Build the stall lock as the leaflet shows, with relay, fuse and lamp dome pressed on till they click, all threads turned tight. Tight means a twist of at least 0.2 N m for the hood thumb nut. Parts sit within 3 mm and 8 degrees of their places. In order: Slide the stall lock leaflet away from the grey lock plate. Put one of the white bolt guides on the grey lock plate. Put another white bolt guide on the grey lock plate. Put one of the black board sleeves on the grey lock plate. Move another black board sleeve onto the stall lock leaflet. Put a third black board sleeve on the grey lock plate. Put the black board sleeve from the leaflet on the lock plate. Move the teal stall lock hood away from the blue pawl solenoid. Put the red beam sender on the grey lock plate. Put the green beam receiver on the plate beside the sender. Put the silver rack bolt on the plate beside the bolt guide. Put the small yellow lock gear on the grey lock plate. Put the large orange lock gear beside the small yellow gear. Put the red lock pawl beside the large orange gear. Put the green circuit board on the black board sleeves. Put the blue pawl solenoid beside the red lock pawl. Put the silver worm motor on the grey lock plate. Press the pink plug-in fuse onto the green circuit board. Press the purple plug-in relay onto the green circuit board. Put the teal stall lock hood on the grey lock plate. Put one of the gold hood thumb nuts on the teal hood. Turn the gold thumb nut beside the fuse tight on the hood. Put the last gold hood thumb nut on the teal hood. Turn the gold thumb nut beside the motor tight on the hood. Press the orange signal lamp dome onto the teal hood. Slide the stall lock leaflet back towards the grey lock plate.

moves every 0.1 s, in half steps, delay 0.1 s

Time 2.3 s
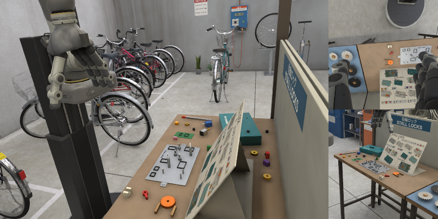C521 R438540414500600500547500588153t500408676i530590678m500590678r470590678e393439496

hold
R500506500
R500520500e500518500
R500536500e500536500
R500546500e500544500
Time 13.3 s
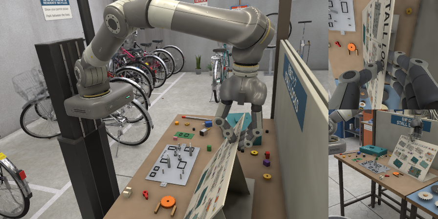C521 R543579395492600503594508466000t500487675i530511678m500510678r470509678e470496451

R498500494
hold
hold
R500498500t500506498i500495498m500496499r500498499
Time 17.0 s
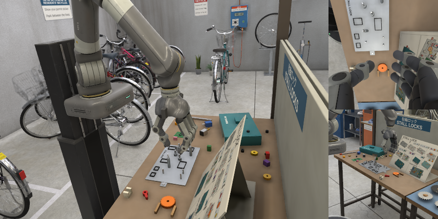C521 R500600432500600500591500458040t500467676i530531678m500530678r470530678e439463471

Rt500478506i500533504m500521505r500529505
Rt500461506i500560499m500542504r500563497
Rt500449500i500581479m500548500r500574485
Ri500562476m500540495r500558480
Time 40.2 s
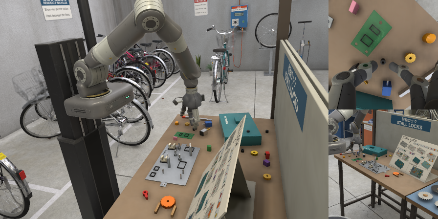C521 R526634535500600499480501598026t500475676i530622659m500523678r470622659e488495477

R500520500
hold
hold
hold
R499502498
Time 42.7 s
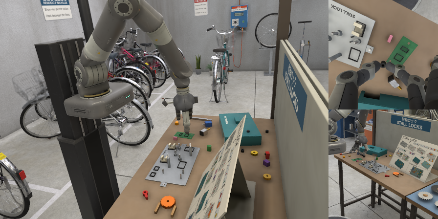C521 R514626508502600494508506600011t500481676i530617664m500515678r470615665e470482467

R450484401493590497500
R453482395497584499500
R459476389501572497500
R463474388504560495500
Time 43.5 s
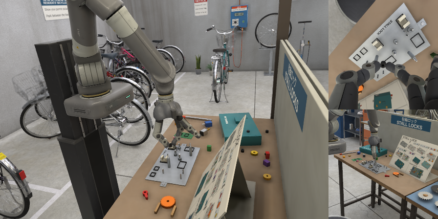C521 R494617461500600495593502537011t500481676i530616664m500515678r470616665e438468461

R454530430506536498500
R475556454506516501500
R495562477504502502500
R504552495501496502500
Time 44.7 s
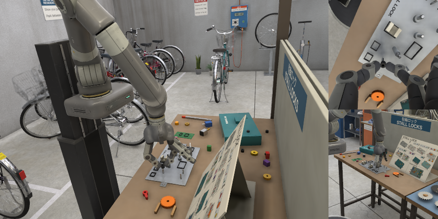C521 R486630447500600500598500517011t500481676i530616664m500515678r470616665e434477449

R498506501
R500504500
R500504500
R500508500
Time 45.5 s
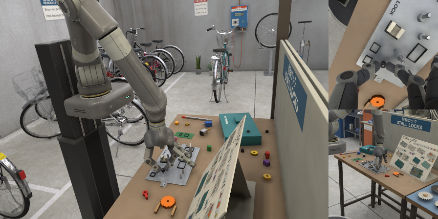C521 R486635447500600500598500517011t500482676i530616664m500515678r470616665e438479447

R500508500
R500504500
hold
hold
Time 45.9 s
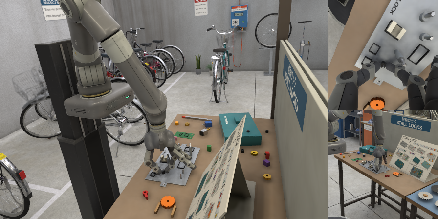C521 R486637447500600500598500518011t500482676i530616664m500515678r470616665e439481447

R500490500
R500482500
R500478500
R500480500
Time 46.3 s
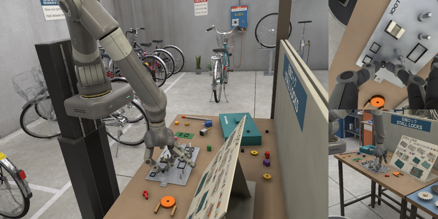C521 R486634447500600500598500517011t500482676i530616664m500515678r470616665e438479447

R500482500
R500484500
hold
R500498500
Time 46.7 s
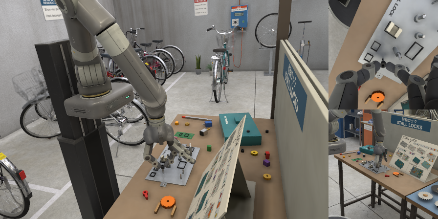C521 R486631447500600500598500517011t500482676i530616664m500515678r470616665e435477449

R500500500
hold
hold
R499504498496500498500
R498510497493500497500
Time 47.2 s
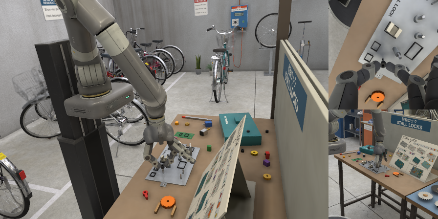C521 R486631447500600500598500517011t500482676i530616664m500515678r470616665e435477449

hold
R502504499
R500504500e500506493
R500508500
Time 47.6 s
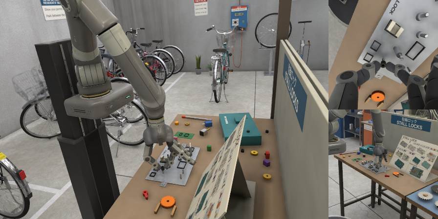C521 R486632447501600497598499517011t500482676i530616664m500515678r470616665e438476451

R500516500
R500522500
R500520500t500502499m500498500
R500514500
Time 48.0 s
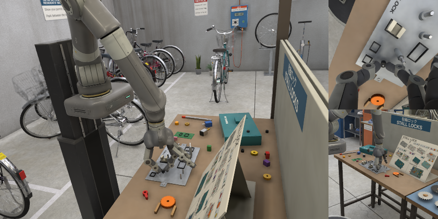C521 R486636447501600497598499517010t500482676i530616664m500515678r470616665e439478449

R500508500
R500504500
R500504500
hold
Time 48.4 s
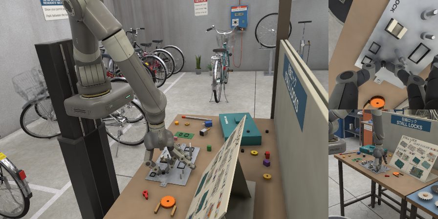C521 R486637447501600497598499518010t500482675i530616664m500516678r470616665e441480448

hold
Rt500501500i500502499m500499500r500502498
Rt500500501i500501500m500499500r500501500
Rt500498500m500502500r500501500
Rt500497500m500503500
Rt500495500i500499501m500505500
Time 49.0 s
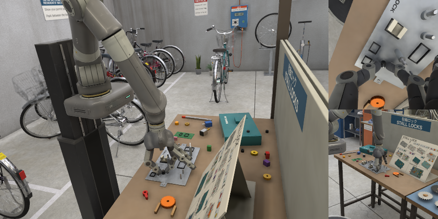C521 R486637447501600497598499518010t500482675i530617663m500516678r470615665e441480448

Rt500492500i500502498m500508500r500502498
Rt500490501i500505496m500509500r500506495
Rt500490502i500507494m500508501r500506495
Rt500491502i500506495m500506501r500509493
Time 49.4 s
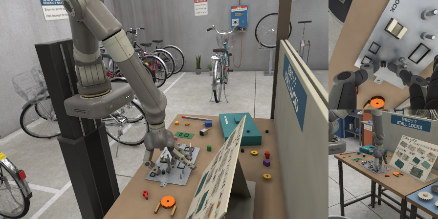C521 R486637447501600497598499518020t500478674i530618663m500521677r470615665e441480448

Rt500494502i500504496r500507494
Rt500502500i500501499m500492498r500503497
Rt500510497i500497502m500480493r500497502
Rt500518493i500494505m500469487r500493506
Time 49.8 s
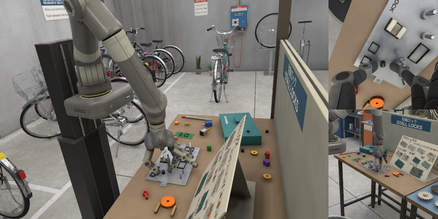C521 R486637447501600497598499518025t500476675i530622659m500524678r470623658e441480448

Rt500496502i500505496m500506502r500503498
Ri500504497m500512505
R498498501t500490504i500505495m500514505
R500496500t500490503i500505496m500507502
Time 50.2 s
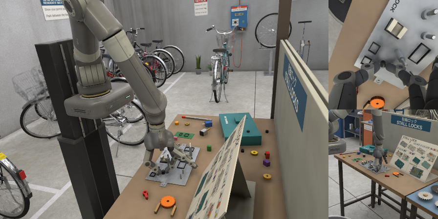C521 R486638447501600497598499517015t500480674i530620662m500518676r470622659e441480448

R500490500t500492503
R498472501500502500500t500493502i500503497m500499500
R498448501500506500500i500505496
R510428508502524499500t500500499i500505496
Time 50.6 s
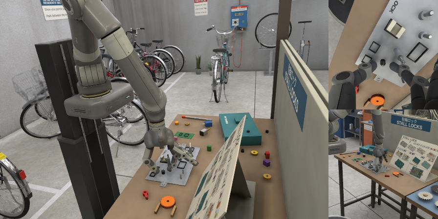C521 R486634447501600497599499517030t500472677i530621660m500525679r470624657e439478449

R529418522502552499500t500503499i500505496
R551434538503570501500t500504499i500503497
R574466555503578501500t500503499e543490534
R587492560501580502500i500501499e568506525
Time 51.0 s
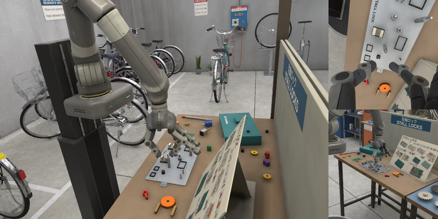C521 R492618451501600497598498483028t500472677i530624658m500524678r470625657e435468460

R589500564501582502500i500503497
R588502569501584502500
R591502570502586499500
R594502568502590499500
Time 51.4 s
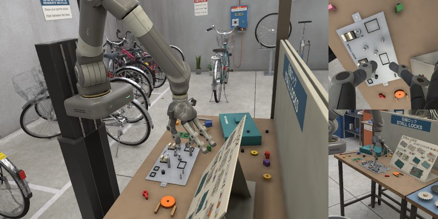C521 R511618466498600498569500428027t500474676i530622659m500524678r470625657e452470466

R599504564500592500500i500504496e573524536
R603504559499594498500e574530537
R609508546499596498500
R613512531501598497500
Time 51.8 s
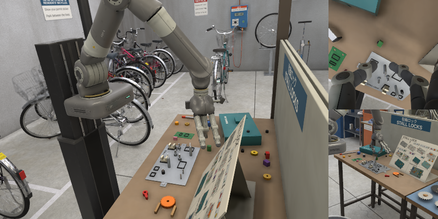C521 R532618480497600500505500400027t500474676i530622659m500524678r470625657e468476475

R615520504499598496500
R613526479498594497500e568562520
R605532463498588497500e564572511
R595538455498582497500e559574510
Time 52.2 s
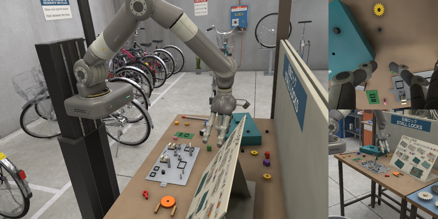C521 R557622482498600501436500423027t500474676i530622659m500524678r470625657e485488482

R565542465498560497500e545562507
R532544479498538497500e530544502
R510530489498518497500
hold
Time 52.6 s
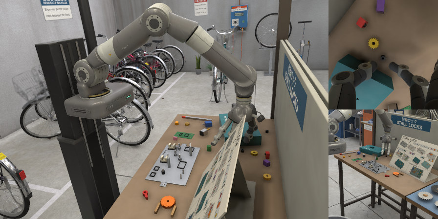C521 R572632475499600500408499461027t500474676i530622659m500524678r470625657e495502484

hold
hold
hold
hold
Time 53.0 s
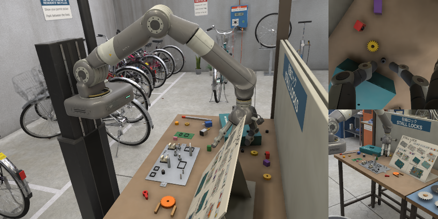C521 R573633475500600500407500463027t500474676i530622659m500524678r470625657e496502484

R500512500
R499524498
R499530498
R500524500
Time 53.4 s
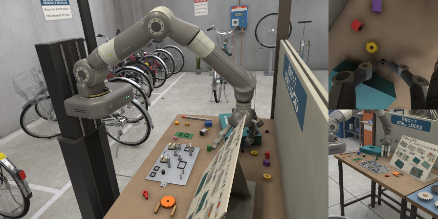C521 R572636475500600500407500463027t500474676i530622659m500524678r470625657e496504483

R498514501
hold
hold
Rt500504500i500503498m500495500
R500502500t500505500
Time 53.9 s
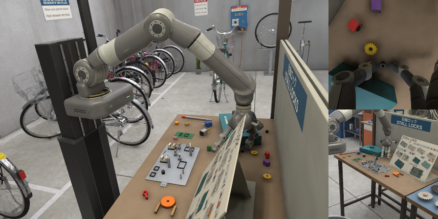C521 R572638475500600500407500463026t500474676i530622659m500524678r470625657e497506483

hold
Rt500505500m500495500
Rt500505500m500495500
Rt500505500m500495500
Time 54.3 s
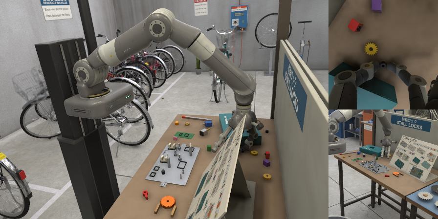C521 R573638475500600500407500463016t500479676i530624657m500518678r470625657e497506483

Rt500505500m500495500
Rt500501500m500499500
Rt500501499i500497503m500496498r500497502
Ri500495505r500496504
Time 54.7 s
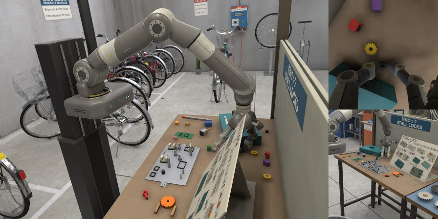C521 R573638475500600500407500463011t500482676i530625657m500516679r470624657e497505483

Ri500493506r500494505
Ri500497503m500497499r500495504
hold
R500500500r500497502
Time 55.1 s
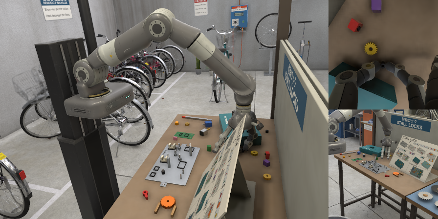C521 R573639475500600500407500463011t500481675i530617664m500515678r470618663e497506483

R500494500
R500472500
R496446501
R483436499
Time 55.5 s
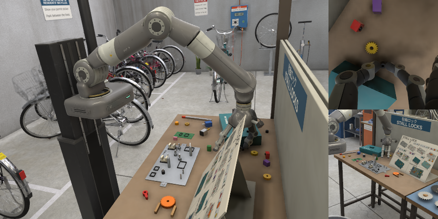C521 R573635475500600500407500463011t500481676i530618663m500515678r470616664e496504484

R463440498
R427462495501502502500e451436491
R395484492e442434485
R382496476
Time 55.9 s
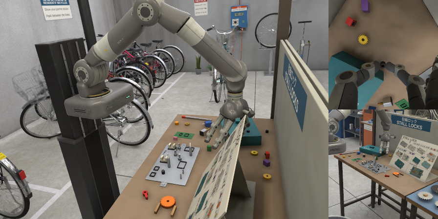C521 R561624474500600500407500463011t500481676i530618663m500515678r470616664e488491484

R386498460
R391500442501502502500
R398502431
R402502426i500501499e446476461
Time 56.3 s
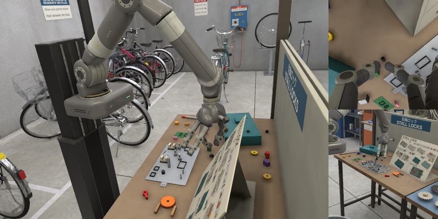C521 R536624464501600500407501464008t500482675i530618663m500513677r470616664e475479479

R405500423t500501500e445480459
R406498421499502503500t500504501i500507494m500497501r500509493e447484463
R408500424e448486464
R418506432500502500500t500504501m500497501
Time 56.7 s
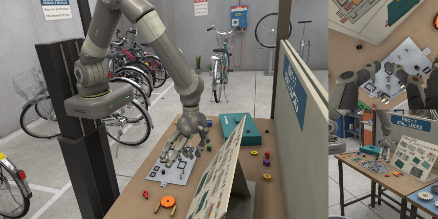C521 R515624447500600500406500465005t500484676i530620662m500512678r470620661e463475470

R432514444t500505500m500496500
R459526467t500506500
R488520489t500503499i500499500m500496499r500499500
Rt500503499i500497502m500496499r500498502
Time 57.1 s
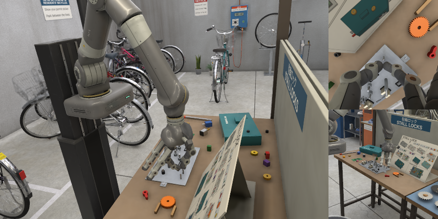C521 R502628437500600501406501465000t500488676i530625657m500509679r470625657e456475463

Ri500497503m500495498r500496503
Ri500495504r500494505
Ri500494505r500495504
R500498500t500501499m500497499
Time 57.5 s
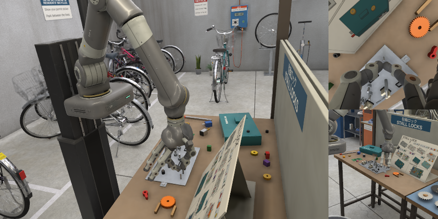C521 R503628437500600500406500466000t500488676i530620661m500508678r470619661e457475463

R500492500t500494500i500501499m500506500r500502499
R500484500t500484500i500506495m500517500r500505496
R500474500t500480500i500507494m500522500r500506495
R498472501
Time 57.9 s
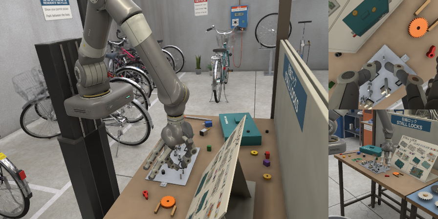C521 R503625437500600500406500465014t500480676i530621660m500517678r470621660e456474464

R498484501
hold
hold
hold
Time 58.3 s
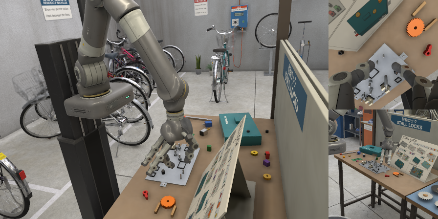C521 R503622437500600500406500466040t500468676i530624657m500530678r470624657e454472466

R509486503500504500500t500506500m500494500
R523474509500512500500
R556484521500532500500
R589504530500550500500t500505499m500493498
